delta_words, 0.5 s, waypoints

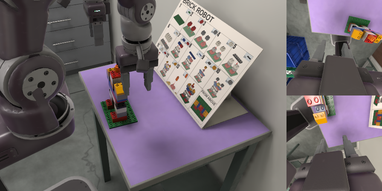R -10 455 545, 0 100 2, 94 -1 34, 50. L -142 427 755, -2 100 -1, 34 0 -94, 50. Base. Camera 649, 1 67 75, 100 -2 0

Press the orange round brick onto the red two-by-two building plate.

R right 13 up 1 near 17 tipnear 1 L right 0 tipaway 0 B500500500
